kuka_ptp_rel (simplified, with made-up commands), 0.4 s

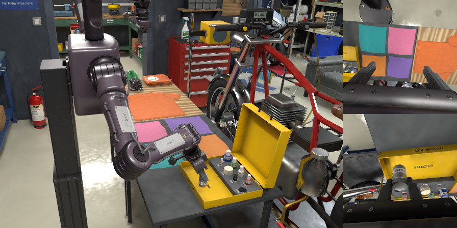R joints 4 57 -30 115 -51 -49 100, 435 -255 126, 42 0 -91, 0 100 0, 33. L joints 15 143 0 113 -84 55 108, 328 407 556, 0 0 -100, 0 100 0, 110. Torso joints 891. Base. Camera -23 -1205 897, 28 86 -42, 95 -30 2

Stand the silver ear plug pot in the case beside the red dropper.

R: PTP_REL {A1 12.23, A2 -9.35, A3 -0.53, A4 -15.54, A5 -5.05, A6 1.38, A7 -6.48}
R: GRIP(25.8)
L: PTP_REL {A1 0.23, A2 -0.01, A3 -0.08, A4 0.13, A5 -0.08, A6 0.00, A7 -0.05}
